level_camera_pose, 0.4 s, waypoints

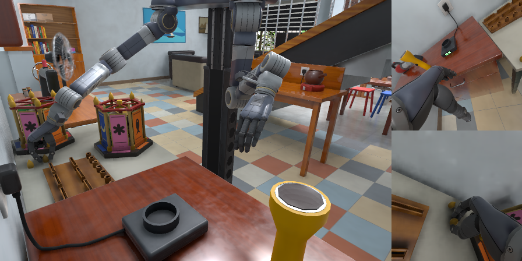R -553 421 782, 0 100 0, -92 0 -40, 16, tips 15 31 125, 24 63 125, 7 61 126, -10 40 66, -21 39 60. L 159 288 655, 0 100 0, 60 0 80, 96, tips 15 12 123, 21 -106 124, 4 -106 125, -13 -107 122, -28 -104 102. Base. Camera 1181, 0 37 93, 100 -1 0
R362605446500600500408500460016t500500500i500500500m500500500r500500500l500500500 L540572414500600500560500580096t500500500i500500500m500500500r500500500l500500500 B500500500

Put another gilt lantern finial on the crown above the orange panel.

R362605445500600500408500460000t500505499i499497500m500495499l500501499
